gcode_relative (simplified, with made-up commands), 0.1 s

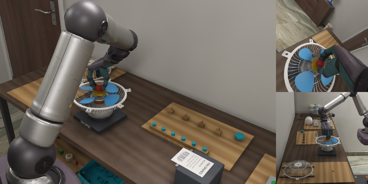R 490 213 158, -1 -1 -100, -29 96 -1, 22, tips 15 28 124, 24 64 125, 7 65 125, -10 41 58, -21 40 52. Base. Camera -205 -542 751, 67 53 -52, 64 -77 3

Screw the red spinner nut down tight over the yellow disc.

G91 G1 X0.4 Y0.3 Z0.0 A0.0 B0.0 C-11.5 S6.4
